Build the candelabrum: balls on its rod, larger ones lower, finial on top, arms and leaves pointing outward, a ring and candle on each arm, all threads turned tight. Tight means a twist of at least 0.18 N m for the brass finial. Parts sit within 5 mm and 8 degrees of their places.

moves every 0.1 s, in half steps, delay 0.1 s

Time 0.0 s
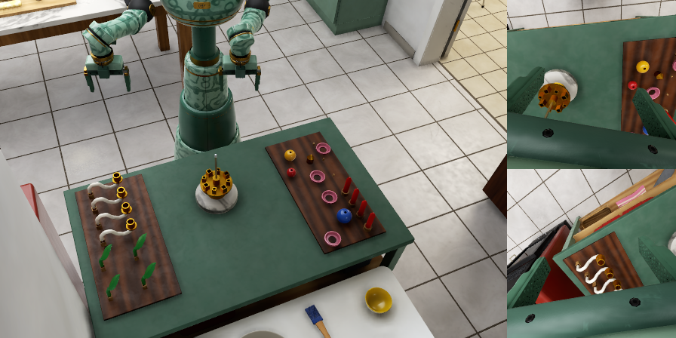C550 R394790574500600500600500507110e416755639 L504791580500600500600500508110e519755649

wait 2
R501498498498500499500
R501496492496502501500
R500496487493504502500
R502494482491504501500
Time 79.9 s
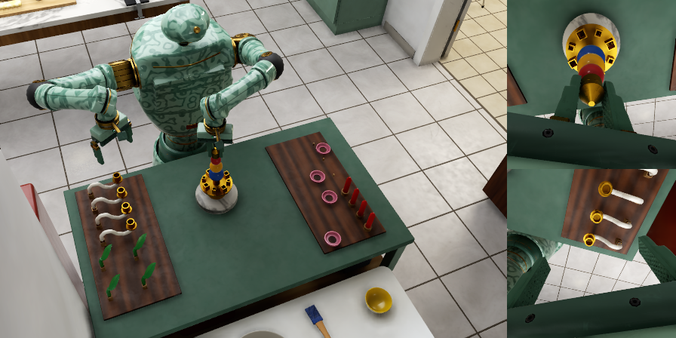C550 R407802515500600499439499421110e349774548 L486815525500600500401501512026e530766583

L497500501500606500500
L497500501500606500500
L497500501500606500500
L497500501500608500500
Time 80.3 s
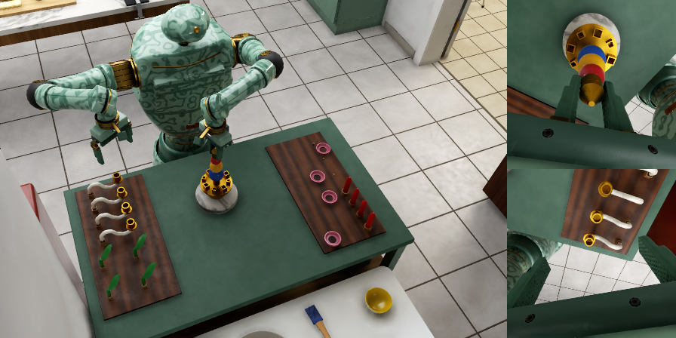C550 R407802515500600499439499421110e349774548 L486815525500600500441500581026e529765583

L497500501500608500500
L497500501500608500500
L497500503500608500500
L497500503500608500500
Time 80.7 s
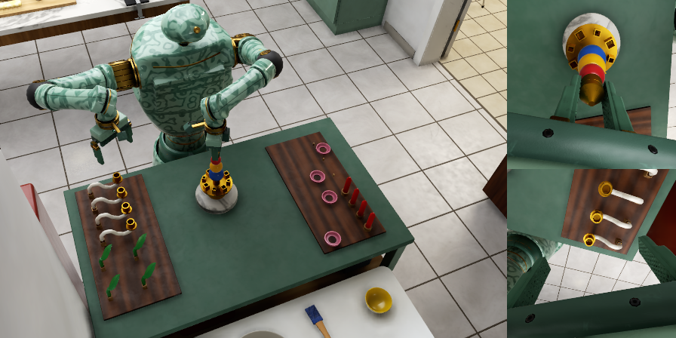C550 R407802515500600499439499421110e349774548 L486815525500600500518500598026e529765583

L497500503500606500500
L497500503500606500500
L497500503500608500500
L497500503500600500500
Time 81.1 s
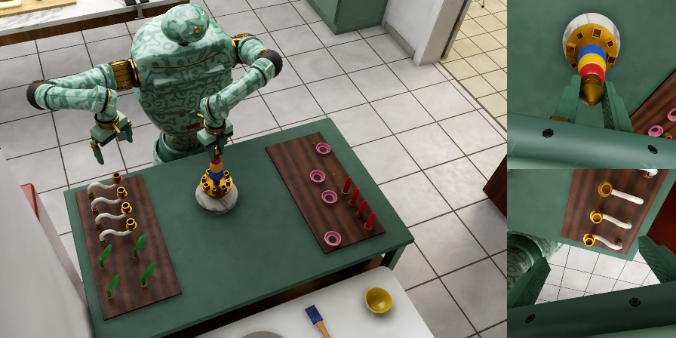C550 R407802515500600499439500421110e349774548 L486815525501600500583499555026e529764583

L497500503500562500500
L497500503500522500500
hold
L497500503500500500500
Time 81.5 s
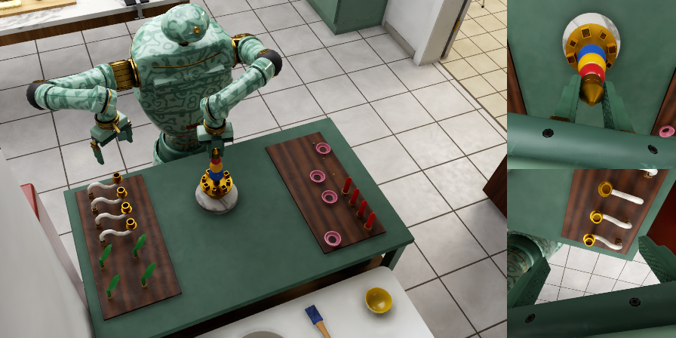C550 R407802515500600499439499421110e349774548 L486815525501600500598499520026e528764584

L499498502
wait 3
L499498504500454500510
L497500503500410500500
L497500503500394500500
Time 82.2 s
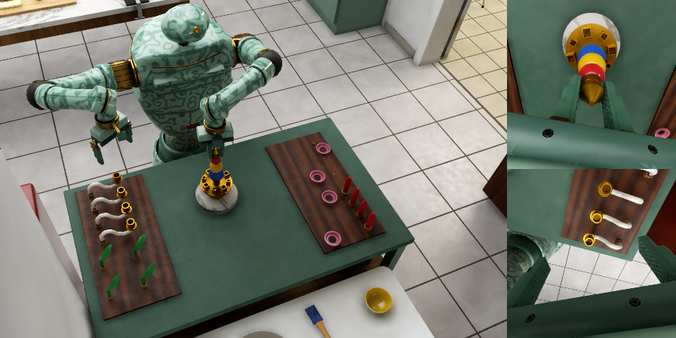C550 R407802515500600499439500421110e349774548 L486815525501600500594499533028e528764584

L499498502500392500500
L500498500500392500500
L500498500500392500500
L499500502500394500500
